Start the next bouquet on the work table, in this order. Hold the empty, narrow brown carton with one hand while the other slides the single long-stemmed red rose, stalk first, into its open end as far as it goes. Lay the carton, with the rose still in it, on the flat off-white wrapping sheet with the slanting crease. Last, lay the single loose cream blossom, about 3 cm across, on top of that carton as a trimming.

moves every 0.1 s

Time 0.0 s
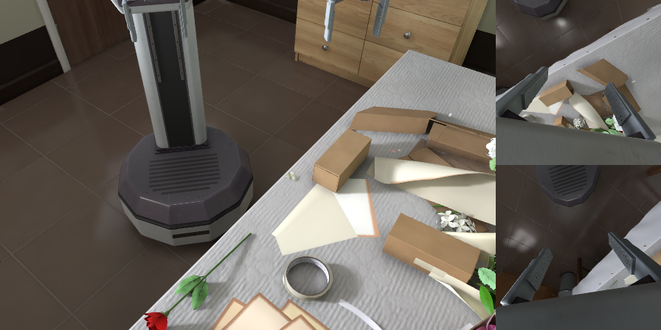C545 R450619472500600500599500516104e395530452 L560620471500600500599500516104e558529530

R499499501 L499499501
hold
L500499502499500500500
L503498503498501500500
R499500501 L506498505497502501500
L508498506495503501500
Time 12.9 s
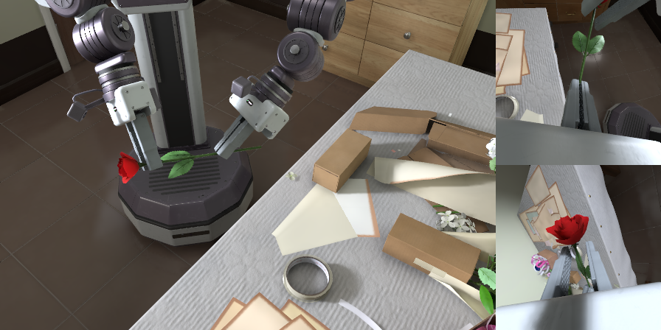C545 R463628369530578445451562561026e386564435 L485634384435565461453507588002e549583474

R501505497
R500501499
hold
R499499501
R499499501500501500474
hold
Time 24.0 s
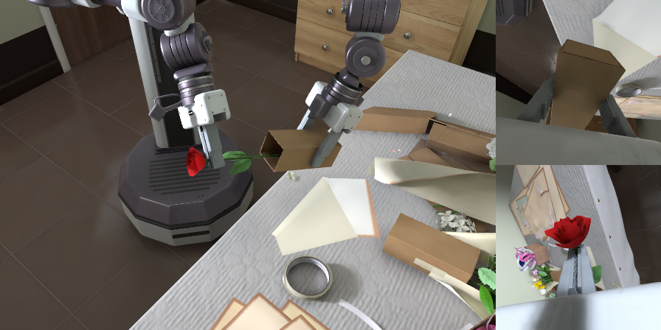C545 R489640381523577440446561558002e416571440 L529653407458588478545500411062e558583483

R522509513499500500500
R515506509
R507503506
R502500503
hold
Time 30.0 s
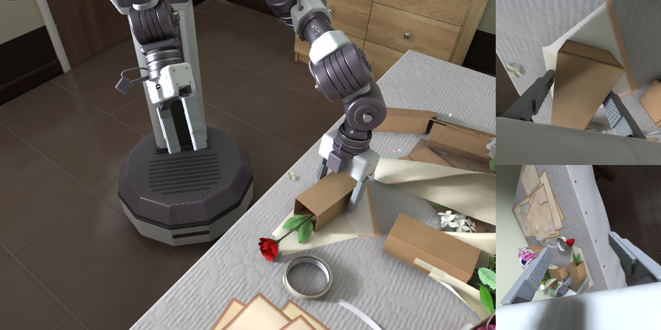C545 R473633391522577440446561557104e398565436 L547674395489599490565500424080e525590457

hold
L497498504
hold
hold
L499494504
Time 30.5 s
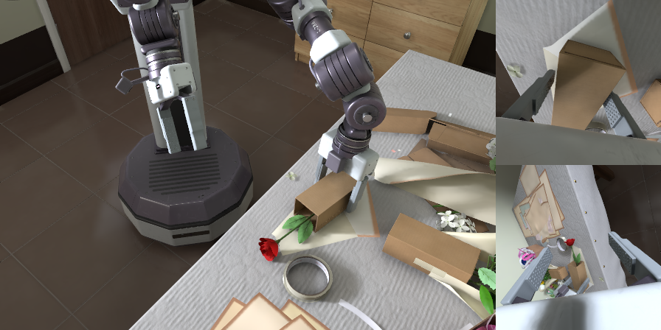C545 R473633391522577440445561557104e399565436 L547674395489599490565500424080e525590458

L499488504
L500474505
L500463506
L498456508500504499500e514466507
L495458511500509498500e520461513
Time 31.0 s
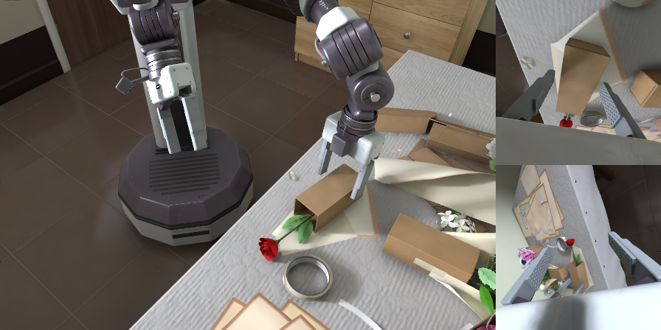C545 R473633391522577440445561557104e398565436 L547663396490599490565499424080e529580459

L488473517500519496500e524467517
L481491522500529495461e523478517
L472511525501539494500
L467522526501546494500
L466530526502548494500
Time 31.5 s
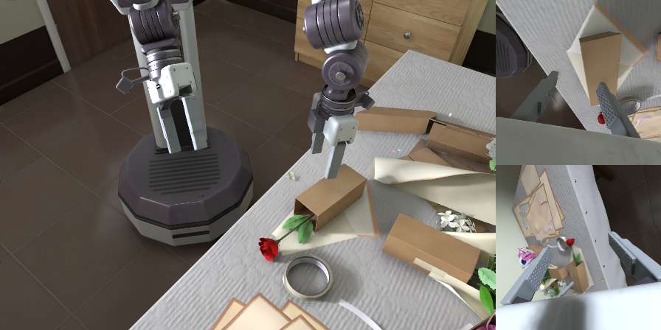C545 R473633391522577440445561557104e398566436 L538659405495600495518496402065e541569468

L469531525502545495500
L474530522502538496500
L479527517501530497500
L485520512501521498500e495514494
R499499501 L490513507501513499500
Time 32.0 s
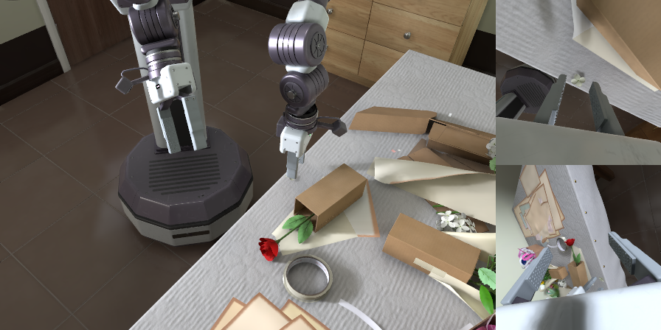C545 R473633391523577440445561557104e399565436 L527672414499600499462499408041e541573467

L495506504
L498502502
L499499502500500500500
hold
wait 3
L499499499
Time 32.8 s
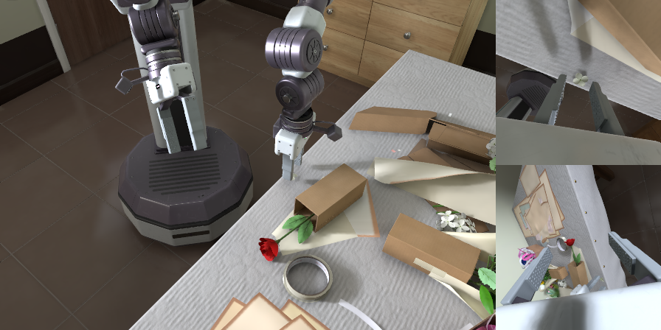C545 R473633391522577440445561557104e398565436 L525675415500600500454500411041e541574467

L500499498
hold
hold
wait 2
L499501501
L498503501
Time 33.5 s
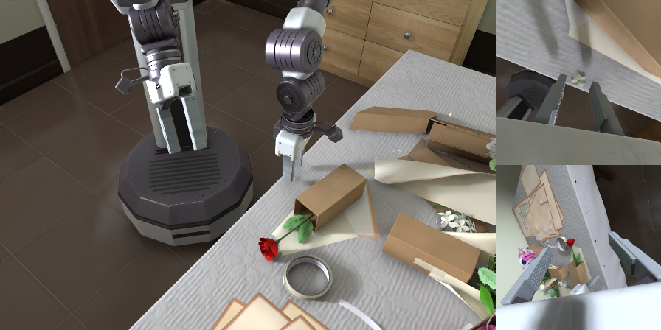C545 R473633391522577440446561557104e398565436 L526675414500600500455500411041e540574467

L498505501
L498505501
L499505501
L499504501
L499504501
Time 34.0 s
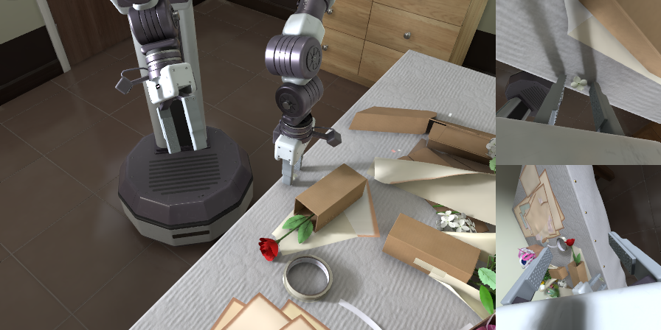C545 R473633391522577440445561557104e399565436 L525678414500600500455500411041e540576466

L499504501
L499505501
L499499501
hold
hold
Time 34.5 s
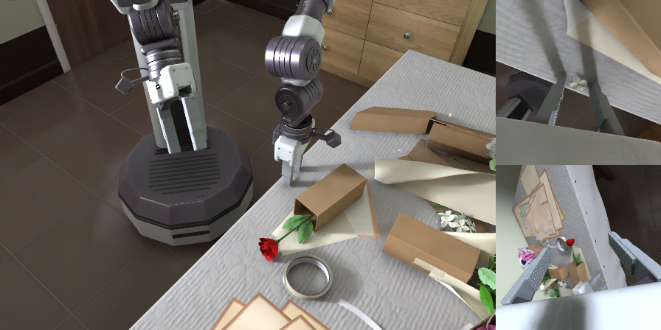C545 R473633391522577440445561558104e399565436 L525678414500600500454500411041e539577466

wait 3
L499501501
L499502501500500500489
L499503501
L499504501500500500479
L499504501
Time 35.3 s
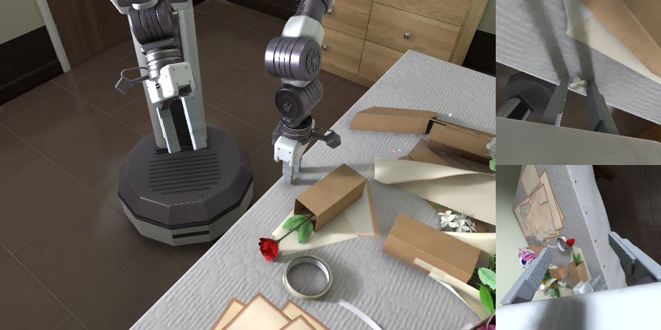C545 R472633391523577440446561557104e399565436 L525679414500600500454500411027e539577466

L500504501500500500483
hold
hold
L499501501500500500497
hold
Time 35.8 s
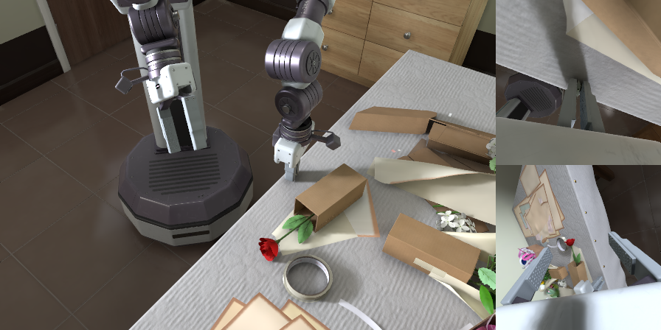C545 R472633391523577440446561557104e399565436 L525680414500600500454500411009e539578466

hold
L500500501
hold
hold
L500497501
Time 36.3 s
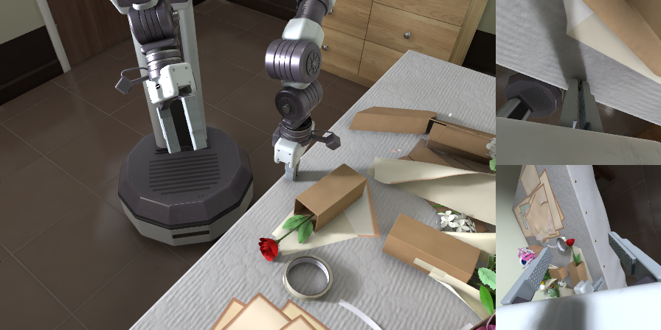C545 R472633391523577440446561557104e399565436 L525680414500600500454500411006e539578466

L500492500
L502482497499501499500
L503471495499503499500
L505464493499504499500
L506462492499504499500
